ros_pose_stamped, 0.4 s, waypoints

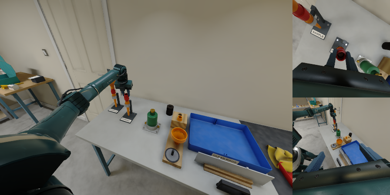R 356 -355 517, 40 78 -48, 91 -31 26, 110. L 625 455 222, 26 10 -96, 32 -95 -1, 28. Base. Head 26 32. Camera 110 39 599, 76 37 -53, 44 -90 0
right_pose: {position: {x: 0.3556, y: -0.3546, z: 0.5171}, orientation: {x: -0.659, y: -0.550, z: -0.472, w: 0.199}}
right_gripper: {position: 0.1100}
left_pose: {position: {x: 0.6248, y: 0.4554, z: 0.2224}, orientation: {x: -0.977, y: -0.161, z: -0.139, w: 0.026}}
left_gripper: {position: 0.0280}
base: {forward: 0.0000, left: 0.0000, turn_left: 0.000}
head: {pan: 0.453, tilt: 0.559}

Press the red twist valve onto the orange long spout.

left_pose: {position: {x: 0.6249, y: 0.4549, z: 0.2176}, orientation: {x: -0.977, y: -0.161, z: -0.138, w: 0.026}}
left_gripper: {position: 0.0000}
